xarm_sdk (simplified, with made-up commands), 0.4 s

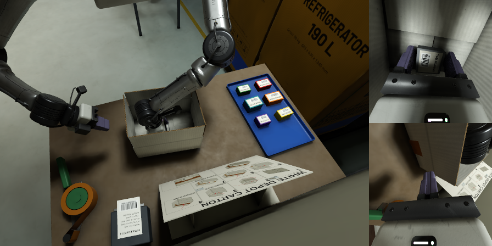R 414 -237 186, 9 66 -74, 10 74 67, 0. L 419 -33 26, 4 34 -94, 99 -13 0, 66. Base. Camera 820 -102 808, -46 18 -87, 33 94 2
right.set_servo_cartesian([414.2, -237.1, 186.0, 138.0, 0.0, 172.1])
right.set_gripper_position(0)
left.set_servo_cartesian([418.8, -32.7, 26.3, -179.8, -20.1, 82.5])
left.set_gripper_position(601)
base.move(0.0, 0.0, 0.0)

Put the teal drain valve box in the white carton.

left.set_servo_cartesian([418.2, -32.8, 105.0, -179.8, -20.1, 82.5])
base.move(0.0, -0.1, 0.0)
